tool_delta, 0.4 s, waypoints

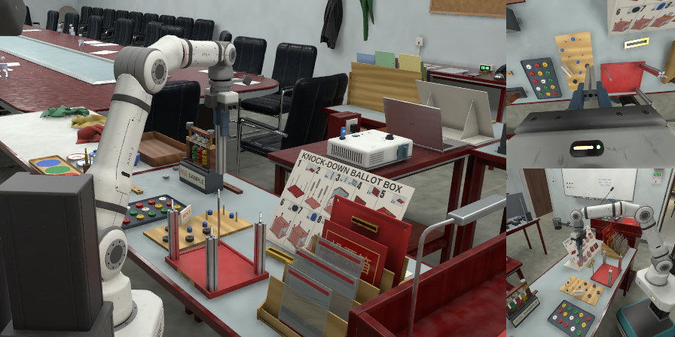R -87 413 1546, 0 100 0, 61 0 -79, 22. Base. Camera 755, 1 32 95, 100 -2 0

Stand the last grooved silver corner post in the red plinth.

R454558487499499502478 B500500500
